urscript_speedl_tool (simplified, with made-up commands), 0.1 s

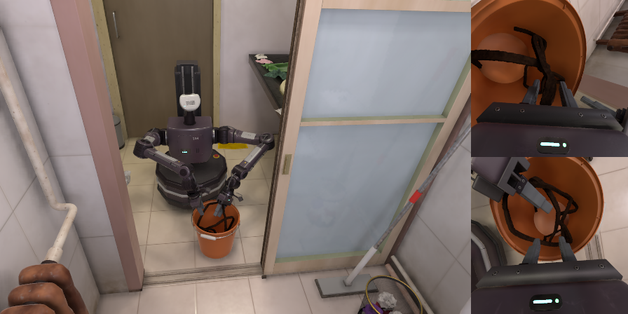R -141 1243 1267, 31 95 5, 1 5 -100, 38. L -51 1291 1284, -42 73 -55, -45 -69 -57, 40. Camera 1556, 2 56 83, 100 -4 0

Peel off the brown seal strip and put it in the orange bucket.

right: speedl(in_tool([0.006, -0.092, 0.018, 0.20, 0.44, -0.40]), a=5)
right: rq_move(167)
left: speedl(in_tool([0.000, 0.000, 0.000, 0.00, 0.00, 0.00]), a=5)
left: rq_move(163)
